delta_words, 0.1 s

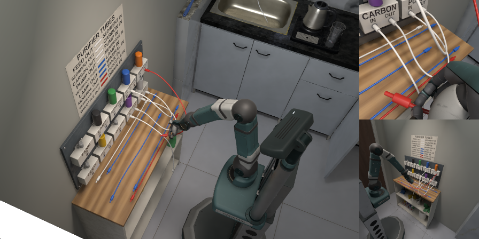R 40 1558 1040, -41 84 -34, -3 36 93, 0, tips 18 37 107, 19 53 108, 7 45 63. Base. Camera 2517, 5 80 60, 100 -6 0

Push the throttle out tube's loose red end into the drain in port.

R left 60 up 9 near 22 tipnear 6 cw 7 tipleft 3t501514492i502486491m500500500 B500500500
